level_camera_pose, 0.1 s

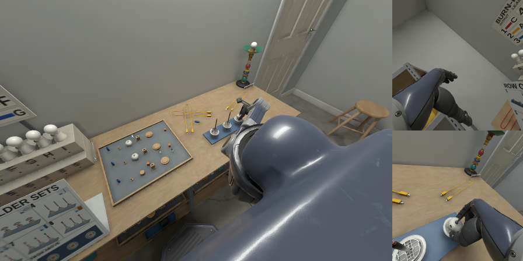R 295 642 680, -25 96 9, 30 -1 95, 20, tips 15 23 124, 14 71 125, 7 45 63, -10 43 56, -22 42 51. L -584 324 -127, -75 62 -24, 64 77 -2, 96, tips 15 12 123, 21 -106 124, 4 -106 125, -13 -107 122, -28 -104 102. Base. Head -43 49. Camera 716, 0 76 65, 100 0 0
R574661420475596509530499595020t500500500i500500500m500500500r500500500l500500500 L354581218425562476564577498096t500500500i500500500m500500500r500500500l500500500 B500500500 E500500

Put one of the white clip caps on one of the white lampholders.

R574660420475596509530499595021t500498500i500501500l501500501
